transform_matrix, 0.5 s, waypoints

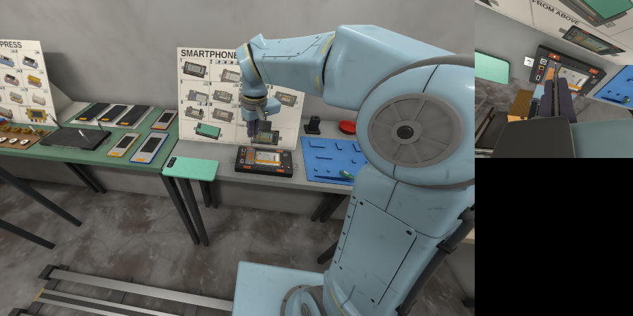R 446 213 102, 1 0 -100, 56 -83 0, 7. Base. Head 8 46. Camera 20 196 427, 69 10 -72, 14 -99 0
matrix: 0.829 0.559 0.006 0.446 0.559 -0.829 -0.001 0.213 0.005 0.004 -1.000 0.102; gripper: 0.007
base: 0.000 0.000 0.000
head: 0.141 0.802

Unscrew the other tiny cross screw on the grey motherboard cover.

matrix: 0.915 -0.404 0.004 0.450 -0.403 -0.915 -0.009 0.214 0.007 0.007 -1.000 0.101; gripper: 0.000
